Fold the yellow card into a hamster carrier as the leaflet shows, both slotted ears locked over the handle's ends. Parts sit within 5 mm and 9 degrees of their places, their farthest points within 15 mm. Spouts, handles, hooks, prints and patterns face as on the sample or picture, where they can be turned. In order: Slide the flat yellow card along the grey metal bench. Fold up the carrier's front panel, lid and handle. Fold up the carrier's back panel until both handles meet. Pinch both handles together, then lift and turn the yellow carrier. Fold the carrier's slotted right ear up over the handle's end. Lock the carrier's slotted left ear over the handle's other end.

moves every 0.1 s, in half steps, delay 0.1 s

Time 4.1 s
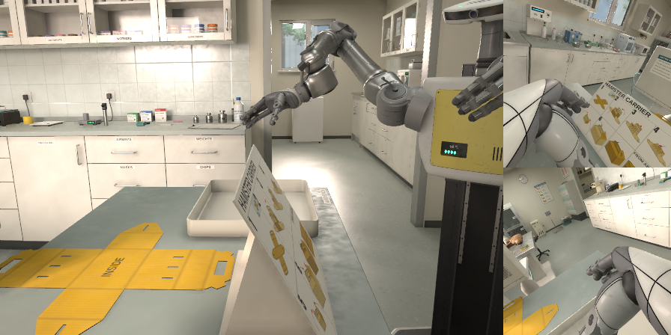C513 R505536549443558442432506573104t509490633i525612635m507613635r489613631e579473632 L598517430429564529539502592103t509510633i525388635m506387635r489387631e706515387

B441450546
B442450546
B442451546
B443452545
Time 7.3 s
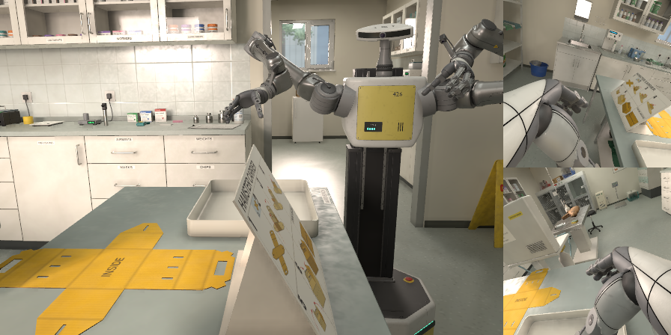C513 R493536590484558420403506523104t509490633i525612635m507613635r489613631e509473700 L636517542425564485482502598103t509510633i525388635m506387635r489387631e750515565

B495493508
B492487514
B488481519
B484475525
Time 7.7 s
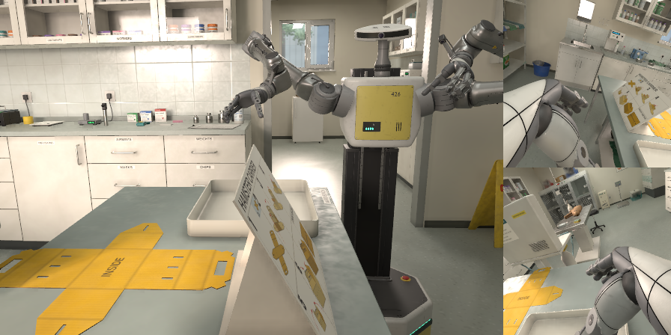C513 R492536588487558420402506520104t509490633i525612635m507613635r489613631e504473699 L637517545425564483479502598103t509510633i525388635m506387635r489387631e750515573

B480470531
B478465537
B475460541
B472455546
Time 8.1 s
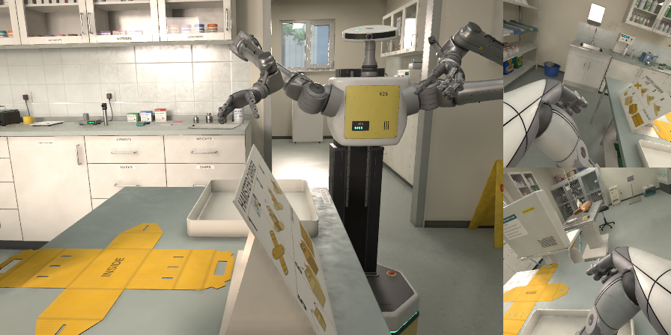C513 R488536585495558419401506510104t509490633i525612635m507613635r489613631e488473696 L637517557427564475469502595103t509510633i525388635m506387635r489387631e746515596

B470452550
B468448554
B466444557
B465441560
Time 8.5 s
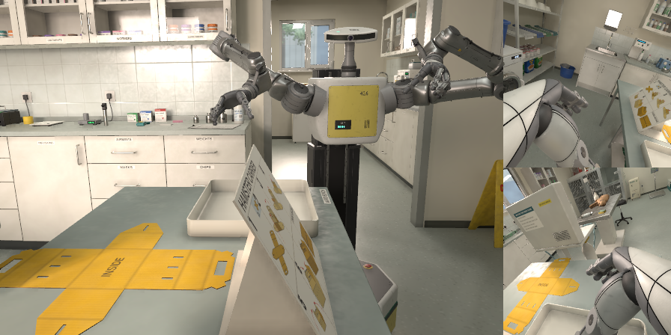C513 R483536578508558419400506494104t509490633i525612635m507613635r489613631e466473688 L634517574432564464454502589103t509510633i525388635m506387635r489387631e736515629

B464439563
B463438564
B462437565
B462436566
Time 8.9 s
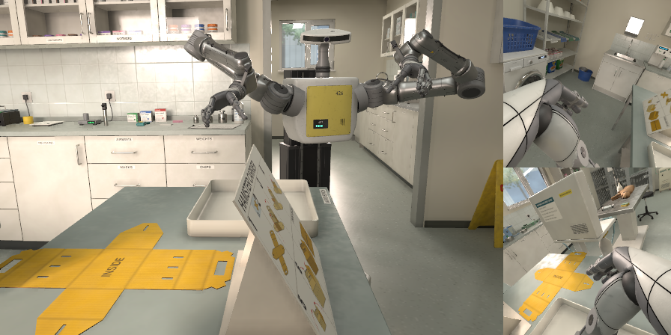C513 R478536569523558422403506475104t509490633i525612635m507613635r489613631e441473674 L627517593440564452439502579103t509510633i525388635m506387635r489387631e717515667

B462435567
B462436565
B462437564
B463439563
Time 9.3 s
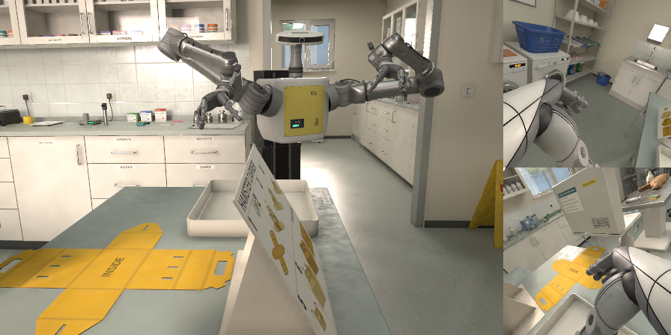C513 R475536559538558428410506457104t509490633i525612635m507613635r489613631e419473655 L617517611451564441424502566103t509510633i525388635m506387635r489387631e691515701

B465441561
B466444558
B468447554
B470451551
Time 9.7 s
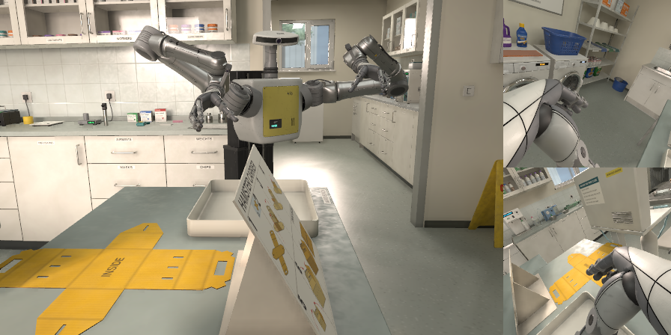C513 R475537550550558436419506442104t509490633i525612635m507613635r489613631e402473634 L605517626461564434414502551103t509510633i525388635m506387635r489387631e663515727

B472455547
B474460542
B477464537
B481469532
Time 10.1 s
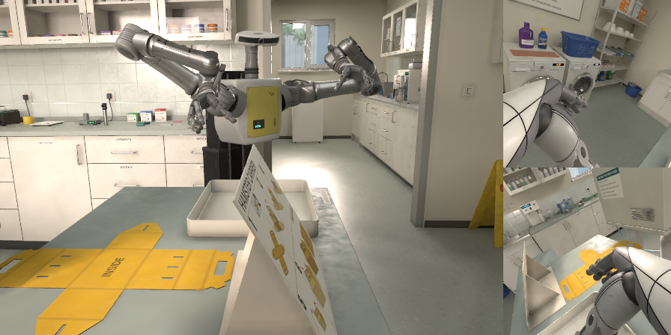C513 R475536543558558442427506432104t509490633i525612635m507613635r489613631e393473617 L594517635470564429408502540103t509510633i525388635m506387635r489387631e639515742

B484475527
B487480521
B491486515
B495492509
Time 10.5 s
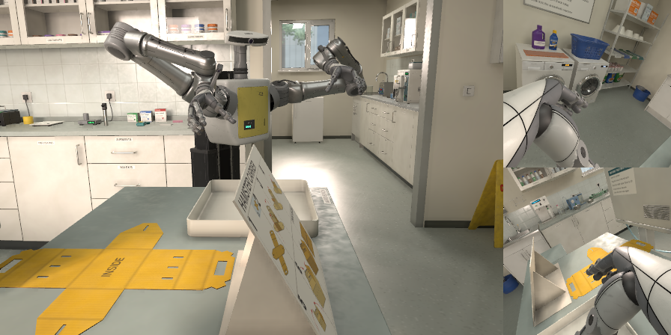C513 R475537539561558446431506428104t509490633i525612635m507613635r489613631e389473608 L589517639475564428406502534103t509510633i525388635m506387635r489387631e626515749

hold
hold
hold
hold
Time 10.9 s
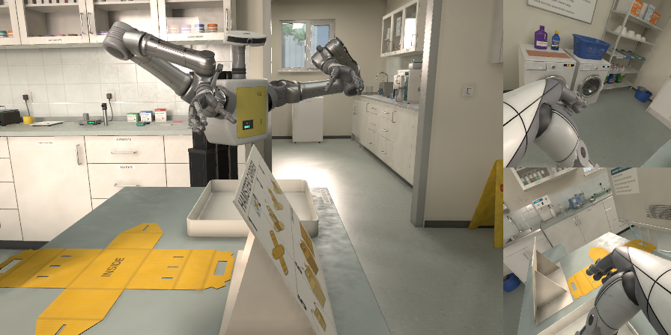C513 R476536539561558447432506427104t509490633i525612635m507613635r489613631e388473608 L589517640475564427406502533103t509510633i525388635m506387635r489387631e625515750

hold
R502504457521510484500t500502501i500498501m500498500r500498500 L526530504484504507500t500498501i500502501m500502500r500503500
R508510412539520470500t501505501i500494501m500494500r500494500 L556562508470510515500t501494501i500506501m500506500r500506500
R509512394548524459500t501509501i500491501m500491500r500491500 L575574514466514522500t501491501i500509501m500509500r500509500
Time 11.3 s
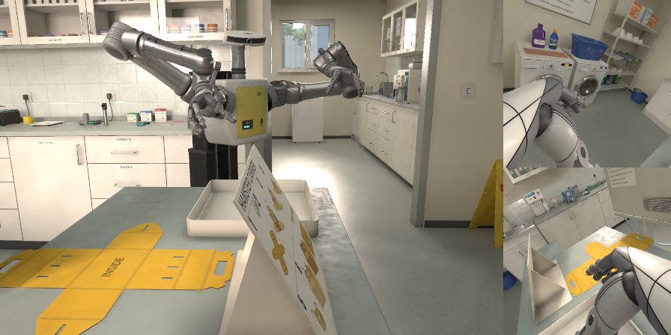C513 R477538530564559450428523434101t509492634i525609636m507611635r489611631e390474603 L594522639470556423407500537101t509507634i525391636m506390635r489390631e624525759

R498512397549524452500t502510500i500492499m500489500r500490500 L575568519467516525500t502490500i500508499m500511500r500510500
R484510405547526449500t501508500m500495500r500495500 L570556523470516531500t502490500i500503498m500511500r500511500
R473506412542528446500t500502499m500495500r500495500 L565546527473516538500t501491500m500505500r500505500
R468506421538530444500t500502500i500503499 L566534530476510544500t501497500i500503499m500505500r500505500
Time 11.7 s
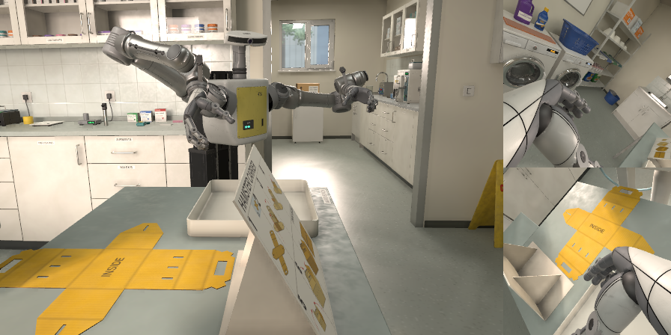C513 R475540510575549456435567463082t511502634i525600635m506601635r489602631e391480596 L607534643450530419414489549077t511495634i525400636m506402635r489402631e616542779

R464504428535530441500i500499500 L564528533478506550500t501497500i500504500m500504500r500504500
R461502437528534440500t500505500i500496500 L559522535476500556500i500505500
R456500448524538440500t500501500i500499500 L551516535478496561500t500498500i500501500m500501500
R452498460519542441500i500499500 L544510535478492564500t501486499i500508500m500504499
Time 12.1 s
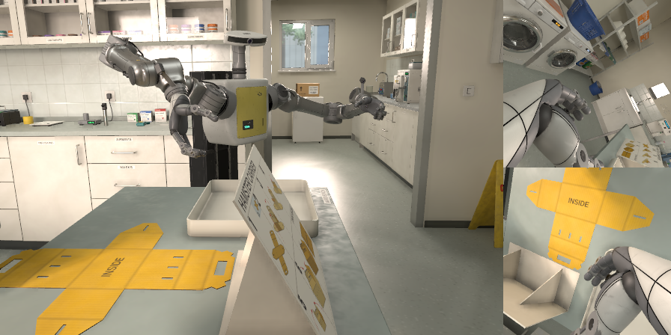C513 R468540496580526446466594494077t511505634i525598635m506599635r489599631e388486594 L619537649444497417423464554071t512492634i525404635m506406635r489406631e608560784

R450496466515546444500 L541506533480488565500t500499500i500502500m500501500
R451492473514550445500t500499500 L538504527482484566500t500502500
R454488480513552450500 L536502521484482567500m500498501
R456484481514556453500 L533504515481482568500m500499500
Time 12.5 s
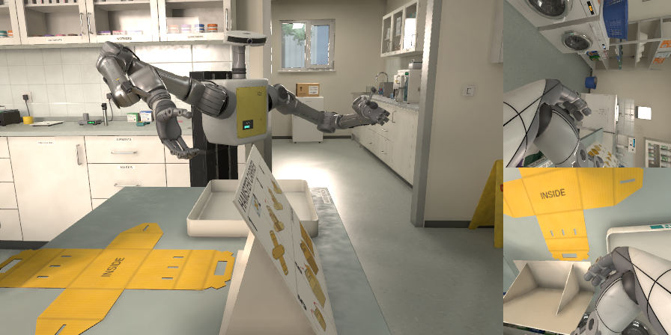C513 R457538488562504421506599510079t511504634i525599635m506599635r489599631e384489597 L628537655463463415442438553067t512491634i525407635m506407635r489406631e602568787

R458480480514558457500 L533508510480482565500
R461478479515560460500 L531514507478480564500
R466480480512560463500 L528516503477480563500
R474488480508558467500 L522520499476480556500
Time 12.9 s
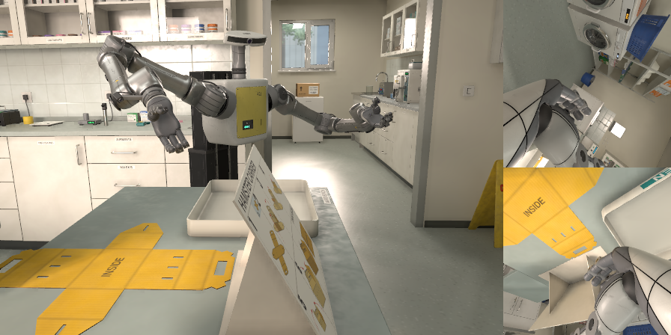C513 R447534482523500403540591510079t511504634i525598635m506599635r489599631e387481599 L637539656498440420467425557069t512491634i525407635m506406635r489406631e600571789

R486496480502552473500 L515520495477482547500
R496504479496552475500 L509522493477480547500
R499516478487558474500e581460453 L505524491475474550500e520484486
R502528478479562473500 L501526491476468553500e526484476
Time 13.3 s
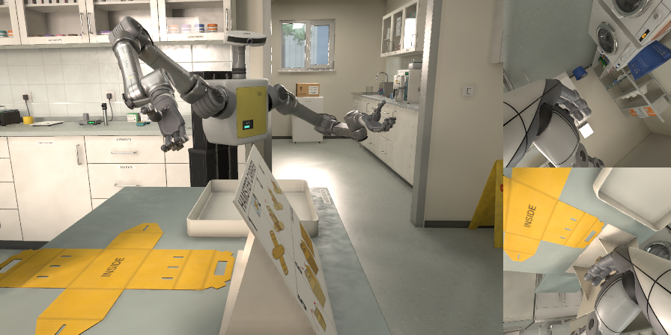C513 R444534477483497402558581487079t511504634i525598635m506599635r489599631e403469593 L641543655533432434484427567069t512491634i525407635m506406635r489406631e602570787

R505538480474564473500 L498528492480466558500e527494462
R511542478473562470500 L493526491484468558500
R518546473474558469500 L491520492489470558500
R524546468476554465500 L491516492491472558500
